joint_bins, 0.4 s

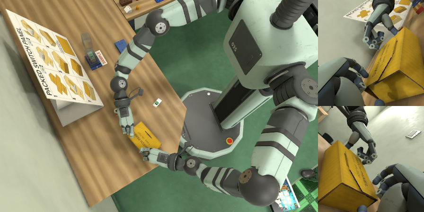R joints 82 1 25 45 -47 -26 -64, 557 85 37, 4 49 -87, 9 87 49, 28, tips 13 11 90, 13 68 92, 5 36 63, -9 34 55. L joints 99 40 12 104 -49 21 -88, 518 192 28, 40 -26 -88, -73 49 -48, 29, tips 13 -12 90, 13 -69 89, 5 -37 63, -8 -34 56. Torso joints 740. Base. Camera 568 332 947, -16 -33 -93, -95 31 5

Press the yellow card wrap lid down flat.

128 127 128 129 129 129 128 88 128 128 128 128 128 128 128 128 128 128 128 128 126 127 129 126 128 128 129 89 128 128 128 129 128 129 128 128 128 128 128 128 128 128 128 128
